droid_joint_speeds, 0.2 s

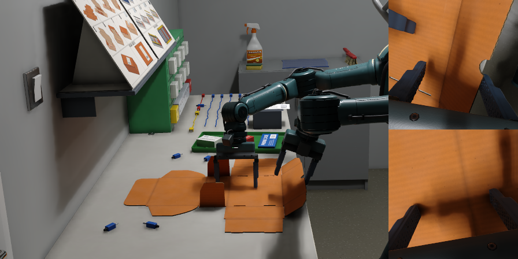R joints 80 14 -89 63 92 -73 -43, 558 -16 17, 0 25 -97, 100 2 0, 99. L joints 92 20 -102 117 67 -82 10, 400 22 55, 34 0 -94, -94 0 -34, 75. Torso joints 377. Base. Camera 454 1658 667, 12 -95 -28, -99 -11 -6

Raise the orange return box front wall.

[0.00, 0.00, 0.00, 0.00, 0.00, 0.00, 0.00, 0.09, 0.14, 0.00, 0.13, -0.14, 0.14, -0.07, -0.16, 0.51, 0.000, 0.000, 0.000, 0.00]
